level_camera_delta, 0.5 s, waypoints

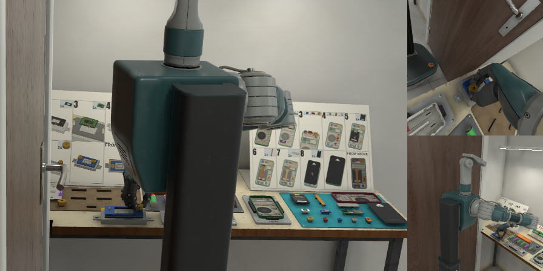R -116 727 1670, -1 100 -3, -75 -3 -66, 16, tips 14 31 124, 24 62 125, 6 63 124, -10 41 58, -21 40 52. Base. Camera 768, 3 29 96, 100 -9 0

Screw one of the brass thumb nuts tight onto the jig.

R501500499502582500485t504523492i498489496m500490496r500501499l500501499 B500500500
